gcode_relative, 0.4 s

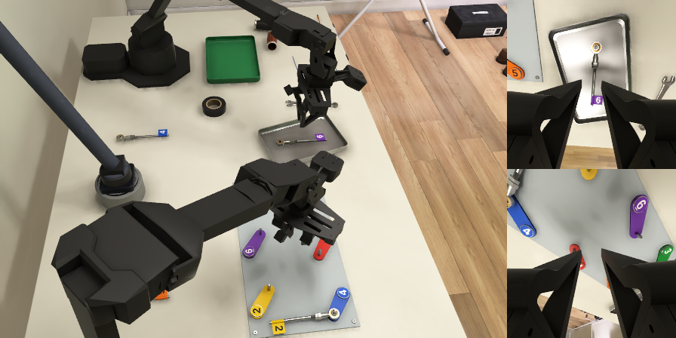R 350 -207 89, 10 13 -99, -74 67 1, 24. L 422 106 84, -11 -3 -99, -1 100 -3, 24. Camera 204 -652 801, 9 65 -75, 99 -12 1

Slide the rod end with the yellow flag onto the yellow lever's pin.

T1 G91 G1 X0.4 Y-34.5 Z0.9 A-8.9 B-6.6 C28.5 S23.6
T2 G91 G1 X0.0 Y0.0 Z0.0 A0.0 B0.0 C0.0 S23.6
